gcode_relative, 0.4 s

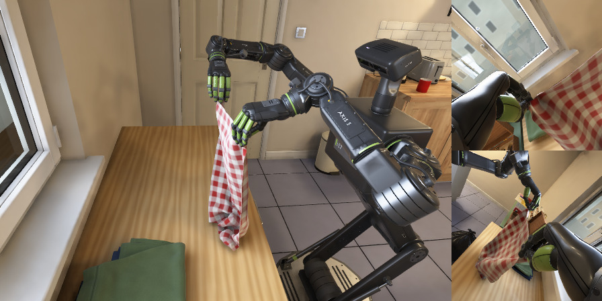R 527 -151 1222, 2 38 -93, 4 92 38, 0, tips 14 56 118, 22 46 122, 3 59 127, -13 50 122, -28 52 109. L 524 141 1222, 37 -4 -93, -92 9 -37, 0, tips 12 -52 119, 21 -54 125, 4 -58 126, -12 -50 122, -28 -52 109. Base. Camera 700 784 1574, -17 -84 -51, -98 17 5

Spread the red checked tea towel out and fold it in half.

T1 G91 G1 X-0.1 Y-2.5 Z0.1 A0.1 B0.0 C0.0 S0.0
T2 G91 G1 X0.1 Y-2.2 Z0.2 A0.2 B0.0 C0.0 S0.0
M100 (base) -1.6 -100.0 0.2
